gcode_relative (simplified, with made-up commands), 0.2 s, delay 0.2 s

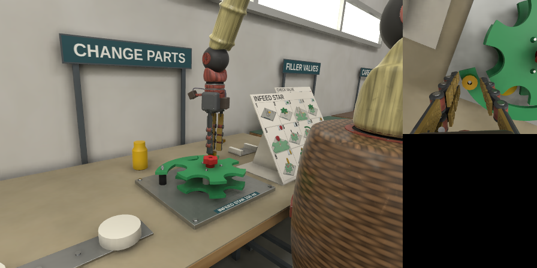R 474 -195 914, 0 0 -100, 0 100 0, 37. Base. Camera 182 525 1140, 41 -88 -23, -90 -43 2

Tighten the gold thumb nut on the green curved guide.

G91 G1 X0.2 Y-0.3 Z-0.1 A0.0 B0.0 C21.9 S37.2
